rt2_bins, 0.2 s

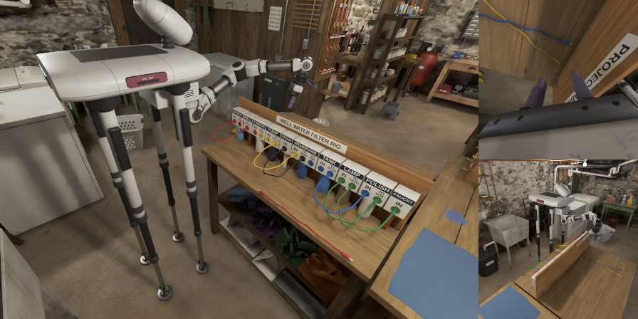R 749 -239 1146, -14 16 -98, -78 -63 1, 48. Base. Camera -282 -943 1625, 55 59 -59, 75 -66 4

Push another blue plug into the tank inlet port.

0 130 131 109 132 132 188 143 128 128 128
